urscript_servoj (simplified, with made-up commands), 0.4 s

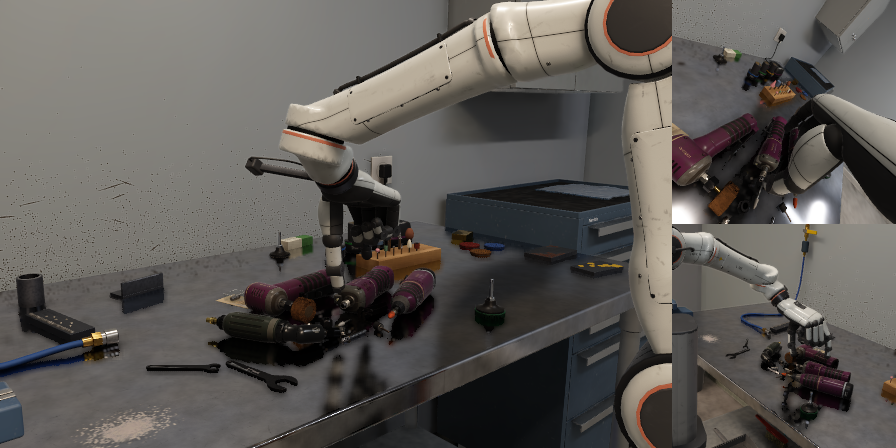R joints 60 4 107 -76 80 77, 173 -540 85, -15 -14 -98, -73 -66 21, 67, tips 22 6 177, 21 127 178, 9 62 105, -14 57 94, -31 55 84. Torso joints 387. Camera 586 364 347, -38 -90 -19, -92 39 1
servoj([1.0410, 0.0771, 1.8671, -1.3210, 1.3890, 1.3444])
rq_move(129)
set_thumb([0.022, 0.006, 0.177])
set_index([0.021, 0.127, 0.178])
set_middle([0.009, 0.062, 0.105])
set_ring([-0.014, 0.057, 0.094])
set_little([-0.031, 0.055, 0.084])
set_torso([0.387])

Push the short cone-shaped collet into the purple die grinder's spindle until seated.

servoj([1.0452, 0.0843, 1.8820, -1.3217, 1.3690, 1.3690])
rq_move(130)
set_thumb([0.021, 0.007, 0.177])
set_middle([0.009, 0.062, 0.104])
set_little([-0.030, 0.055, 0.084])
